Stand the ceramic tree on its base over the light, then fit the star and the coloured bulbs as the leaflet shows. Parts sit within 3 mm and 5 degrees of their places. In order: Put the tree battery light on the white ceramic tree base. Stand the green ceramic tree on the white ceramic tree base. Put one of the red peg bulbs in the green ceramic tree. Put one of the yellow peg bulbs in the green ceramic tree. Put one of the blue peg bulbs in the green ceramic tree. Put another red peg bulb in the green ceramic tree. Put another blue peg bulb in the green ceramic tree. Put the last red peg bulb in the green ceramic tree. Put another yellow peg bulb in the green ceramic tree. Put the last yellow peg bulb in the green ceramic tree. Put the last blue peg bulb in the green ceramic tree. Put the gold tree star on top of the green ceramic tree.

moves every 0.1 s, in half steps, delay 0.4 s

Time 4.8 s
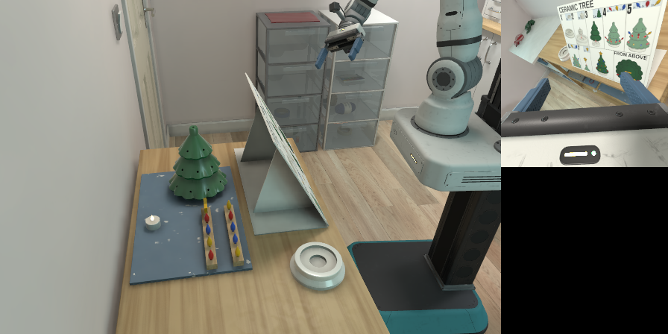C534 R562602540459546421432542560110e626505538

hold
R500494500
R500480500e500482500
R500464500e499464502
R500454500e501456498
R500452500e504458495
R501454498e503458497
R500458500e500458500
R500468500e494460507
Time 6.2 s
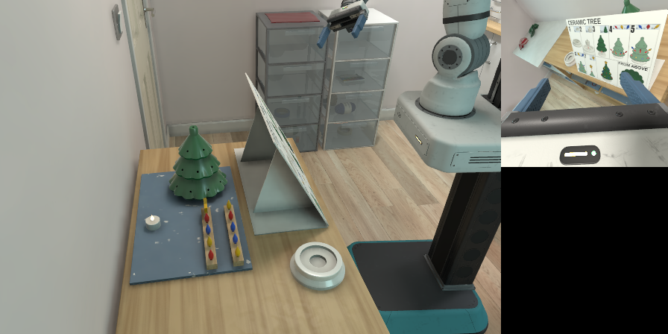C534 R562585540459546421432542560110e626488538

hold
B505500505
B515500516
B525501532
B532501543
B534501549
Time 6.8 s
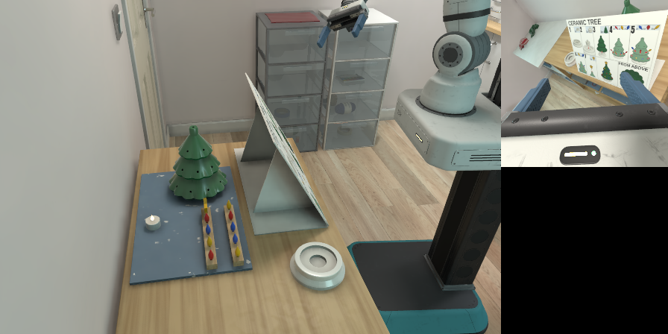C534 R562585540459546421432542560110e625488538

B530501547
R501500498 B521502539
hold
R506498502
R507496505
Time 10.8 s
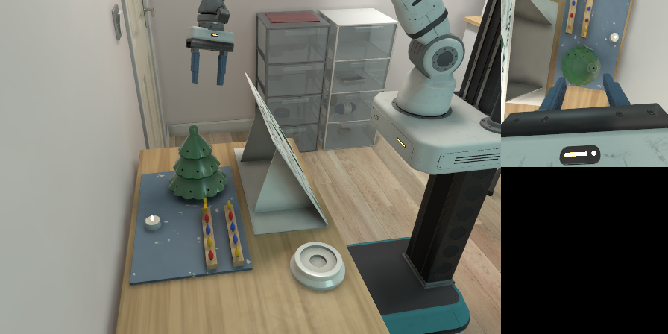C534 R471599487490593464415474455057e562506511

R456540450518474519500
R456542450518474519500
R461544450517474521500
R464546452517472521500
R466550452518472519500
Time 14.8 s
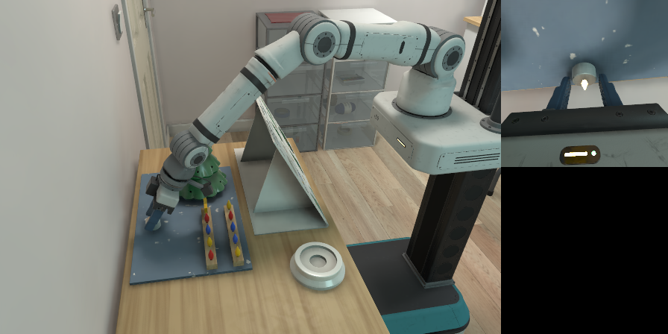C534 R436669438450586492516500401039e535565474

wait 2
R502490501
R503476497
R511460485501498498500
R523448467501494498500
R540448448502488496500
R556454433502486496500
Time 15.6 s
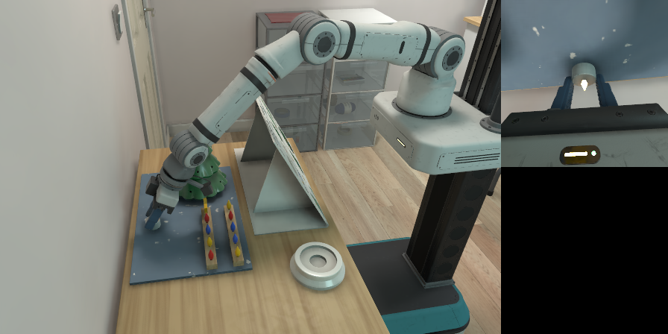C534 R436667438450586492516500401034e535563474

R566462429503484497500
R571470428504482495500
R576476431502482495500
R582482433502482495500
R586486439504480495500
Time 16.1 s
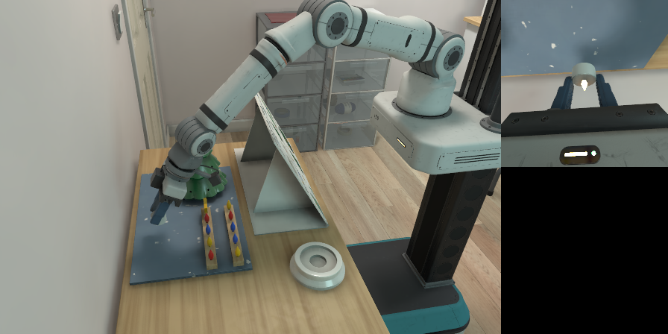C534 R444656427452587489523501403034e541553469

R590490445502480495500
R594496450502480496500
R596500455502480496500
R599502463502478496500
R601504470502478496500
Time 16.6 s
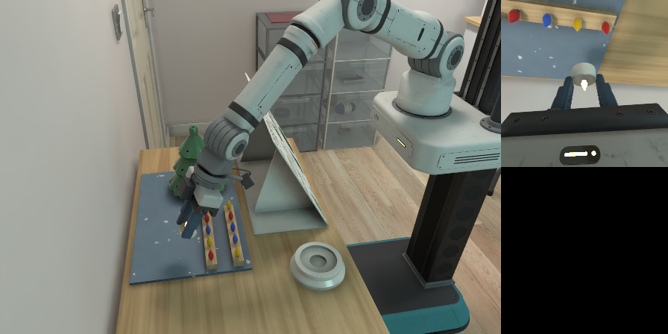C534 R468650407459590484541503409034e553540460

R604510478500478496500
R605512485499476497500
R603514495496476498500
R603516504496478498500
R600518516495478502500
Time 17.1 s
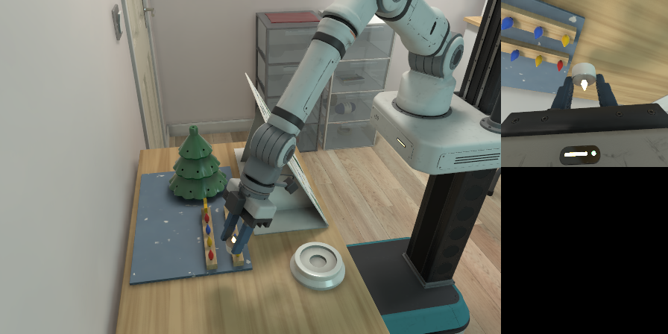C534 R492650397464591478557503418034e562532456

R598518521492478503500
R585522526491482505500
R568526525492486508500
R540526518496490505500
R516522509497496501500
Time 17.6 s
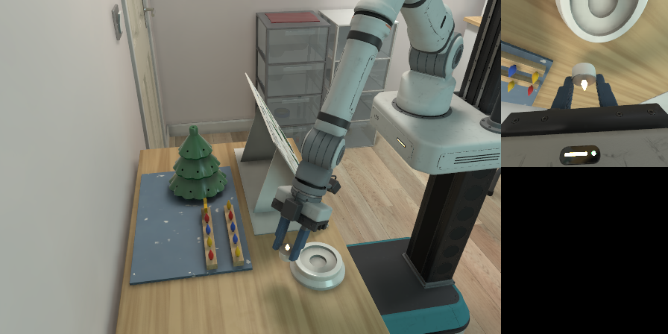C534 R522654397471590467575500434034e574523454

R503514503
R502504501
hold
hold
R502502501
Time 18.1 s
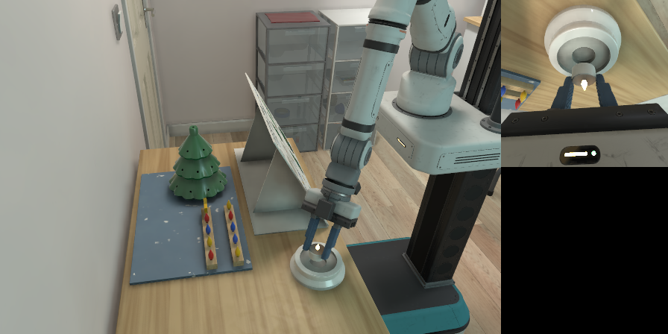C534 R535661402471587460581500441034e575523453

R503506503500498500500
R507512505
R507516505
R503518503
R501520503
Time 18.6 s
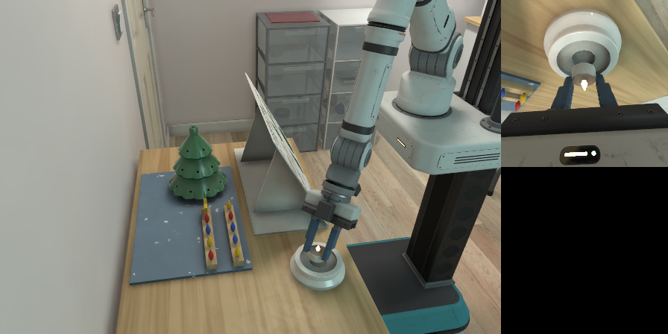C534 R535661402471587460581500441034e574524452

R500516500
R501510498
hold
hold
R499500502
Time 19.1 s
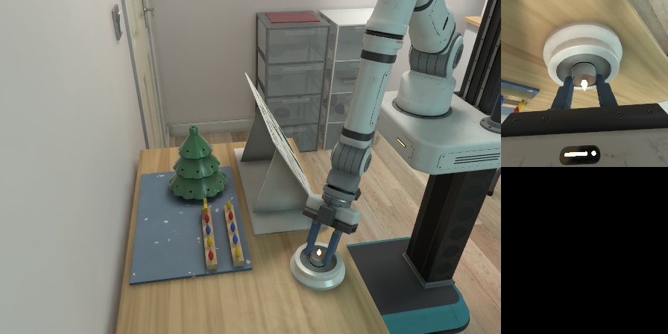C534 R536666403471587459581500442034e573527451

hold
R500500500
hold
R500500500500500500512
hold
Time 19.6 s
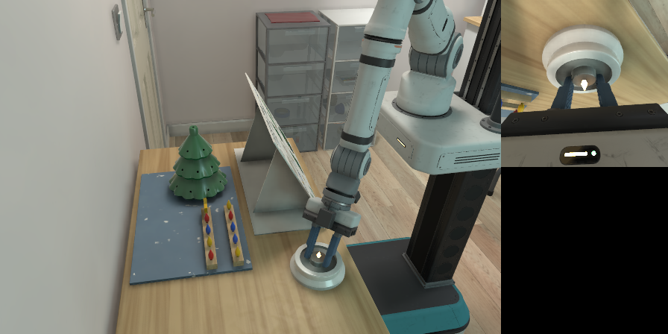C534 R536667403471587459581500442034e573528450

hold
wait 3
R502488501
R500472500
R492450494500502500500
R480434487501506498500
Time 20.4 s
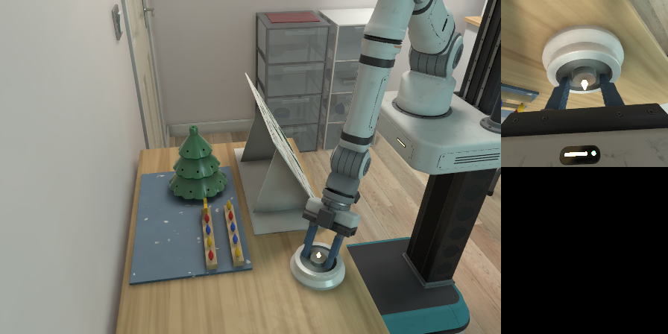C534 R536667403471587459581500442046e573528450

R455430478500514496500
R431432472501522494500
R420434478501526494500
R417436490502528495500
R414438508502532495500
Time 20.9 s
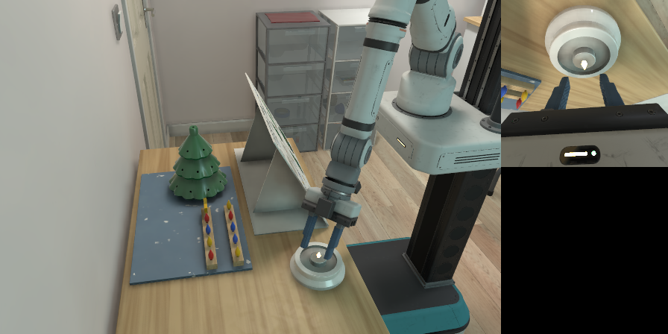C534 R534657401471587460580499440046e576521454

R409440523502534496500
R411444537503534497500
R415448548503534497500
R419452560503536497500
R423458571503536497500
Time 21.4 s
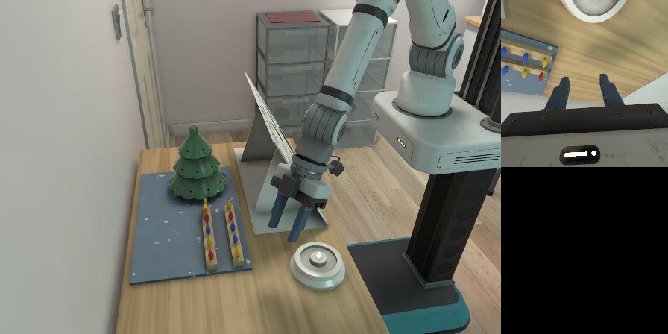C534 R510638398466589470560496420046e574516462

R429464578501534498500
R435468583501532498500
R439472589503532499500
R442476592503532497500
R447480595503532499500
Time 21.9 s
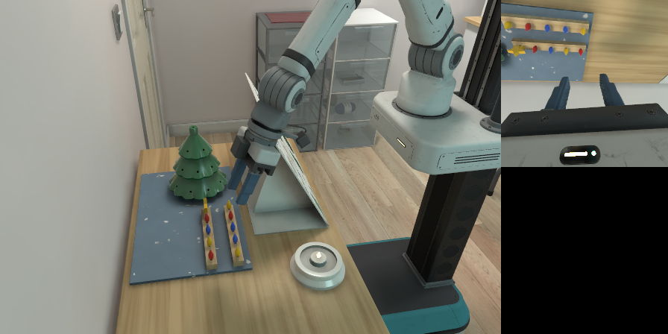C534 R488625415462591485530497405046e568514471

R452484599503530499500
R457488603503528499500
R460492605503530499500
R467496606501530498500
R471500605501528498500
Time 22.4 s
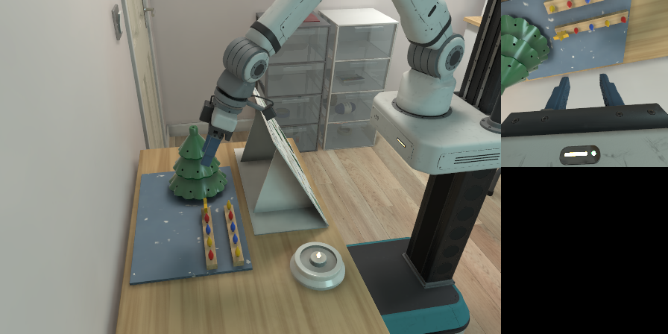C534 R472618440461592498500498400046e563513480

R476506599503524499500
R483510584503520499500
R490514557503514499500
R494514533500508500500
R498508514
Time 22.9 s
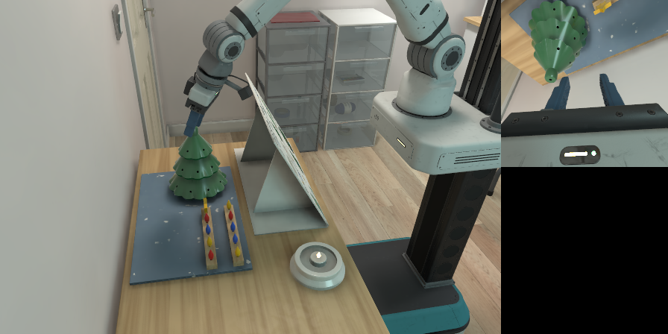C534 R462617469463593509474499404046e558513491

hold
hold
R501500498
hold
R500500500
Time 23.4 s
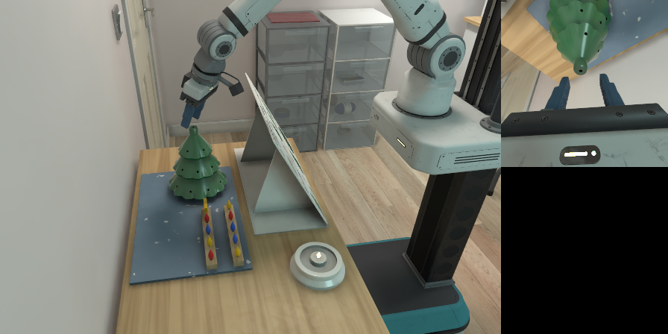C534 R460620480465593513465500406046e556514494

R500500500
R501504503
R500510504
R499520506
R499526506
R500528504
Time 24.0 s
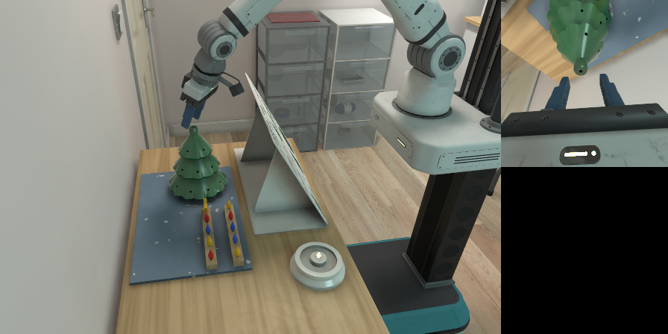C534 R461620480465593513465500406046e556514494

R502524501502502501500
R500516500
R500508500
hold
R502500501
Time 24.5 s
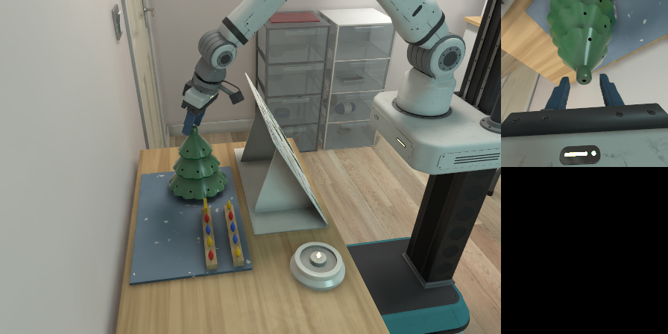C534 R460626481465593513465500406046e554516494

R503500499500500500460
R500500500500500500460
R500500500500500500460
R500500500500500500460
R500500500500500500467
hold
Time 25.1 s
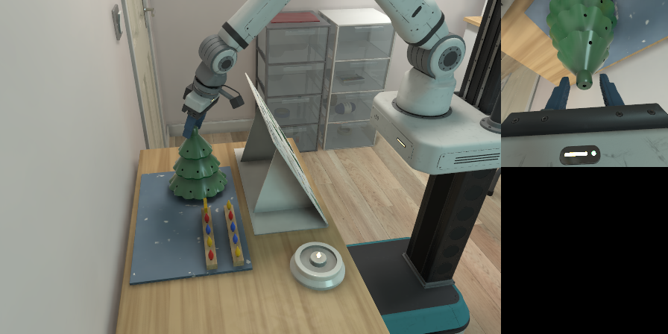C534 R461628481465592514464500407046e553518493

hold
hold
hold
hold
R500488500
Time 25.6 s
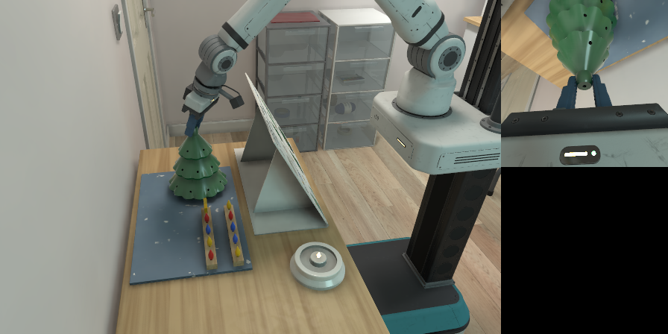C534 R460628481465592514464500407024e553518493

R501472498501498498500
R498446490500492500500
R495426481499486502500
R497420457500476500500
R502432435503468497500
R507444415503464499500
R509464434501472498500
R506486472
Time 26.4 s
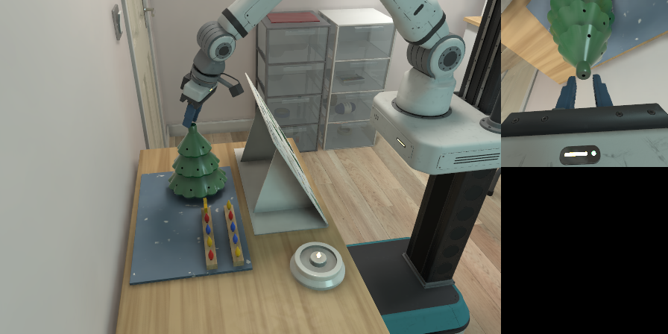C534 R460618479464593512470500405025e557514494

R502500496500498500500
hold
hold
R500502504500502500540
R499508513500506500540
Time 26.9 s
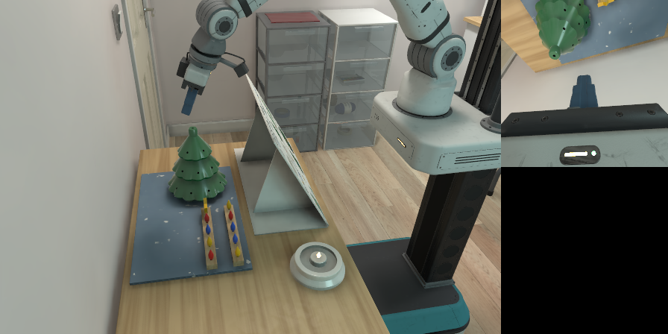C534 R461606464464593505494503400000e561511490

R498522523498512499540
R499532532498518499540
R500538546498526499537
R501538553499528502500
R500534550499526502500
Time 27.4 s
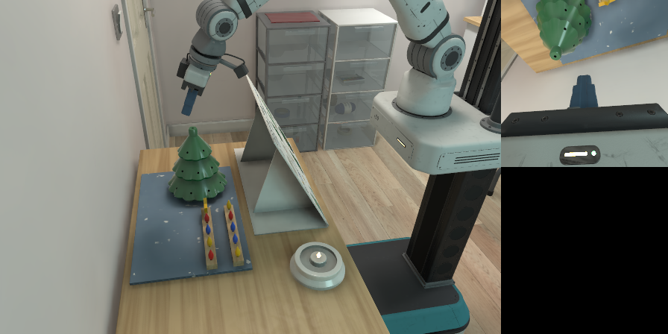C534 R461607465463593506490503400005e561511491

R498528539499520502500
R497524523499512502500
R500518511
R501510503
hold
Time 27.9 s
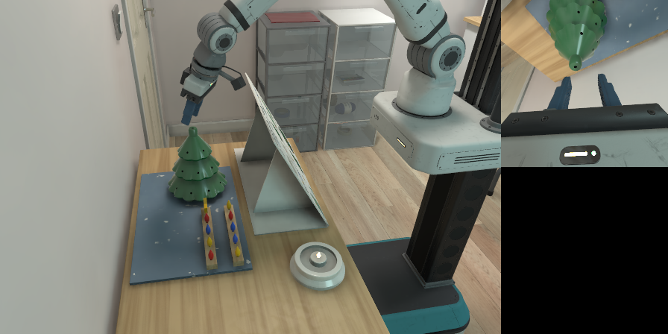C534 R461617478465593512468501405046e557514494

hold
R500498500
hold
hold
R500506500
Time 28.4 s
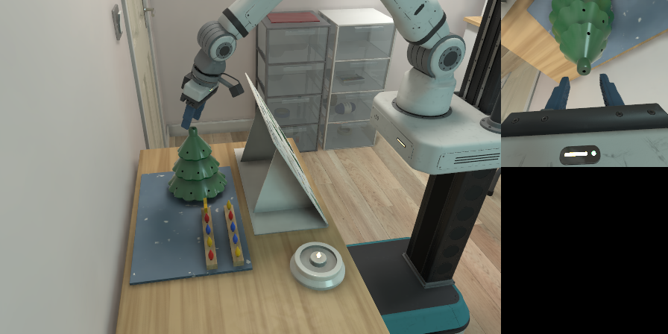C534 R460620480465593513465500406046e556515494

R500516500
R500528500
R500534500
R500528500
R500518500
hold
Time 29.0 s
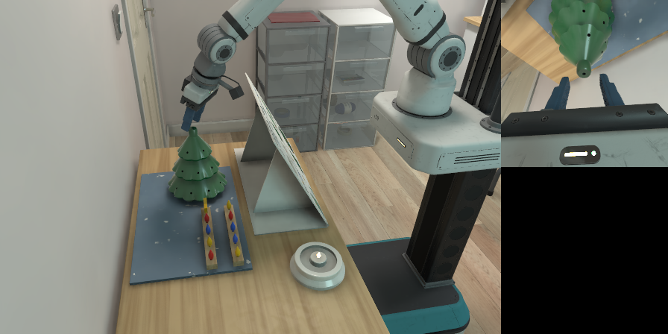C534 R460624480465593513465500406046e555516493

R502502501
R502500501500502500460
R500498500500502500460
R500498500500500500460
R500500500500500500461
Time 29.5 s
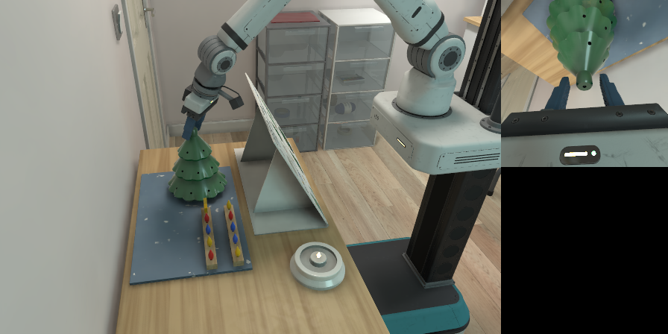C534 R460628480465593513465500406046e553518493

hold
hold
hold
hold
R500488500
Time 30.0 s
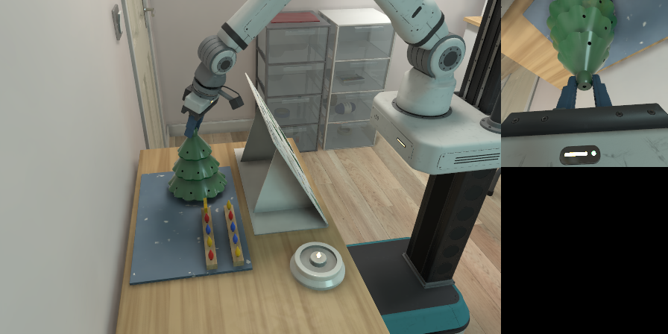C534 R460628480465593514464500407024e553518493

R500474500499498502500
R496448494499494502500
R498428484502488501500
R499416458502478501500
R502418435502468501500
R508428418502464501500
R516442409503464499500
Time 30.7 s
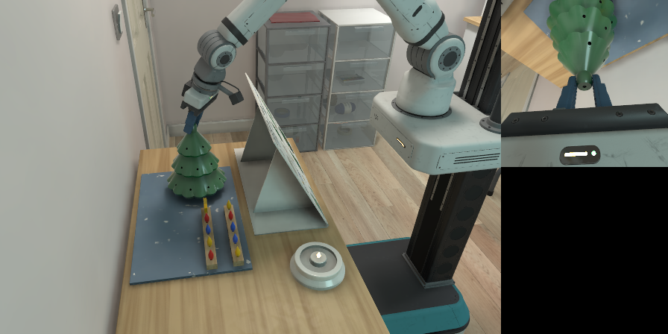C534 R460621479465593513467501405024e556514493

R525456404503464499500
R533464401503464499500
R542474400501466498500
R548478401501466498500
R555486404501466498500
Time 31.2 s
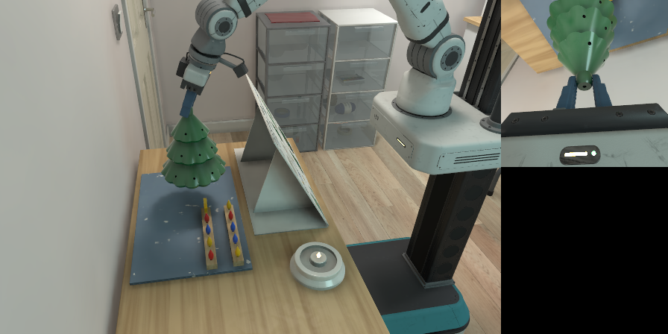C534 R462603459464593504498503400024e563510488

R559490406501468498500
R564496410503470499500
R568500414503468499500
R575504419502468496500
R579508425502468496500
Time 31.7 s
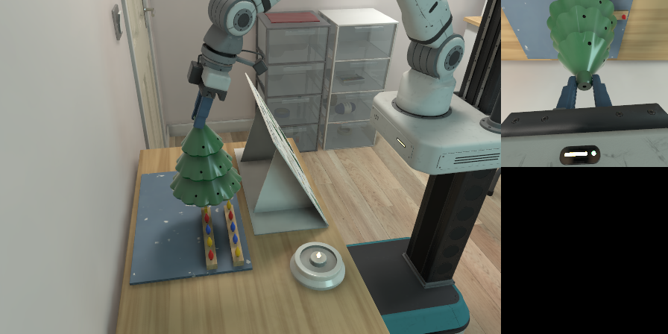C534 R473598434466594495527504404024e568509481

R585514430502468496500
R589516437502468496500
R593518447502466496500
R595524457502466496500
R601530470502466495500
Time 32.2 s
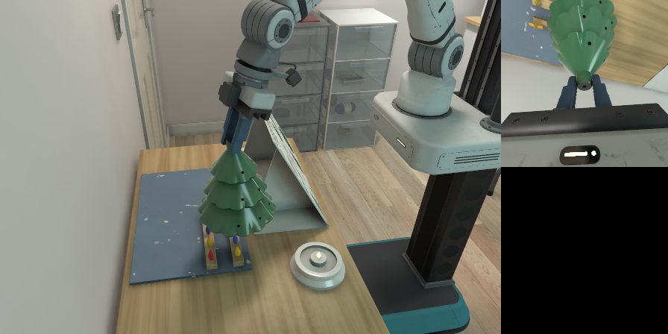C534 R492600410471595487555505416024e575508473

R599532483502464495500
R589532502502468495500
R573532517502472495500
R548526521502482496500
R525516518501490498500
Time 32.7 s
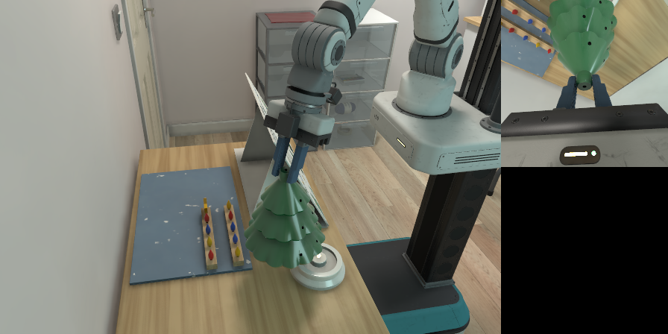C534 R520608396481596479581503441024e586505469

R509506508
hold
hold
R501496503
hold
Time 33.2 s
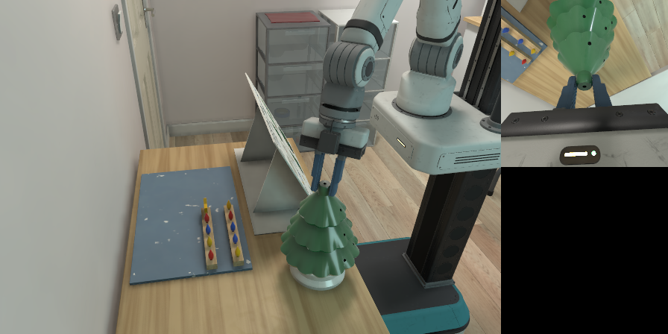C534 R534616399488597477590501457024e588503470

R501504503
R502512501501500498500
R502520501
R501520503
R501514503
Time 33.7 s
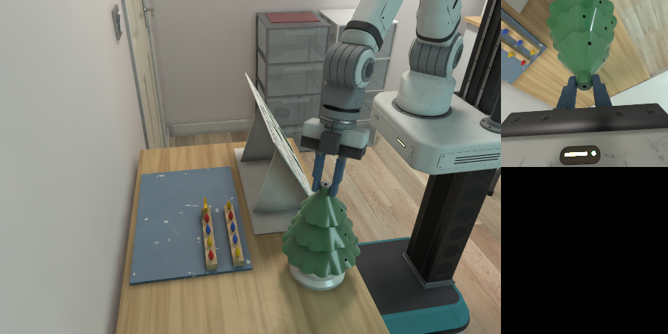C534 R534616399488597477590501457024e588503470

R502506501
R504504495
R505502493
R496500498
R491500505
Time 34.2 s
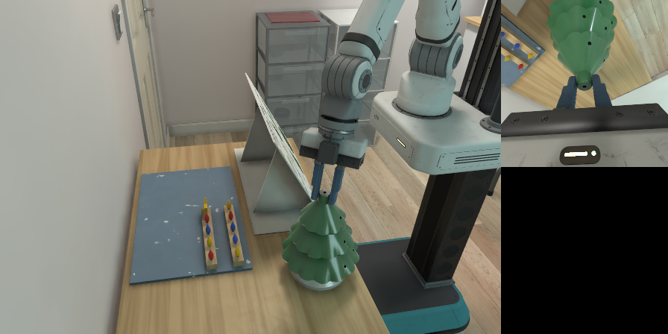C534 R534621399489597477590500457024e587505468

R498500505499500502500
R510500502497500503500
R508496506495500502500
R501496513492500503500
R500498515492500503500
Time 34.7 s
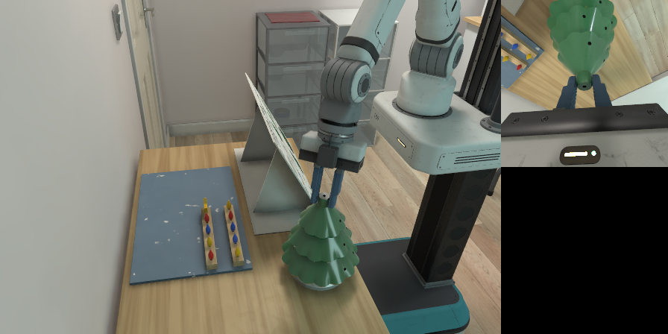C534 R534623399489597477590500457024e586505467

R507498514494500504500
hold
hold
R502498501
R502498501
